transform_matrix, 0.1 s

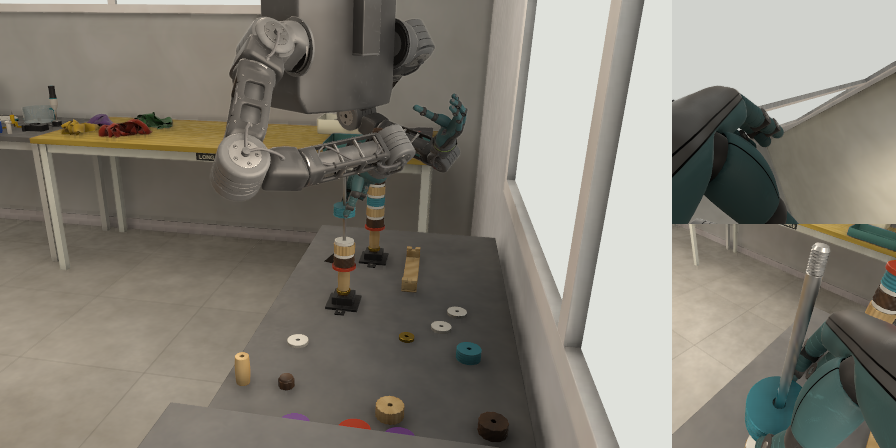R 150 -103 262, -26 -30 -92, -79 61 2, 32, tips 15 14 124, 15 75 126, 6 45 63, -10 43 56. L 207 153 492, -18 -76 63, -96 -2 -29, 96, tips 15 12 123, 21 -106 124, 4 -106 125, -13 -107 122. Base. Camera 1085 -1022 695, -68 65 -34, 69 73 1
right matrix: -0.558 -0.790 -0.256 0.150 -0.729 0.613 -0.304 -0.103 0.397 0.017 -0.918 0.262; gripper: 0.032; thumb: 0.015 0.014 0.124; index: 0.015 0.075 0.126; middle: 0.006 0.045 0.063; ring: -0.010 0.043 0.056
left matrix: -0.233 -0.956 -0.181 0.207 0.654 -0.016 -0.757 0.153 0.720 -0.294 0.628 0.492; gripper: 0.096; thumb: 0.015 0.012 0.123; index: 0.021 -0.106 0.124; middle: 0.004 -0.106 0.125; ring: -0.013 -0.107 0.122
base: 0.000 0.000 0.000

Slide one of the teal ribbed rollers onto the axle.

right matrix: -0.560 -0.790 -0.251 0.150 -0.730 0.613 -0.302 -0.103 0.392 0.015 -0.920 0.226; gripper: 0.016; thumb: 0.016 0.027 0.123; index: 0.016 0.063 0.124; middle: 0.007 0.045 0.063
